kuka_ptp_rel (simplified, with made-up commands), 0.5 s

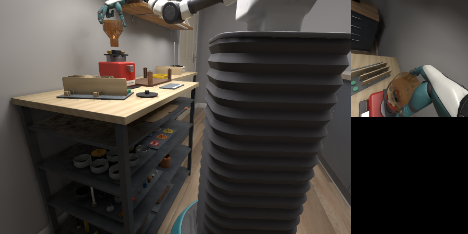R joints 68 30 61 45 -98 -32, 622 -423 1187, 5 7 -100, 89 45 8, 96, tips 15 -17 121, 24 105 124, 6 101 125, -10 42 60, -21 40 54. Torso joints 417. Base. Camera 256 624 1025, 2 -95 -32, -100 -3 2

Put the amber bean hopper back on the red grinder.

PTP_REL {A1 0.09, A2 0.92, A3 -2.78, A4 -0.37, A5 2.29, A6 -1.02}
GRIP(89.9)
